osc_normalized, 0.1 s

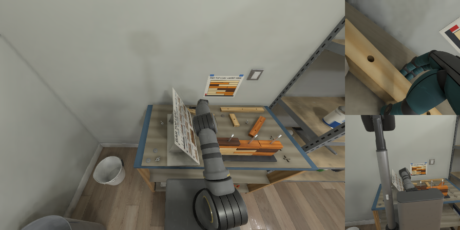R 685 -62 27, 0 0 -100, 94 -33 0, 53, tips 13 6 105, 17 72 105, 4 73 105. Base. Head 0 47. Camera 20 159 713, 68 0 -73, 0 -100 0

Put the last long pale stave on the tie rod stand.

[0.000, 0.000, 0.000, 0.000, 0.000, 0.000, 0.07, 0.000, 0.029, 0.000, 0.000, -0.029, 0.000, 0.000, -0.029, 0.000, 0.000, 0.000, 0.000, 0.000, 0.000]
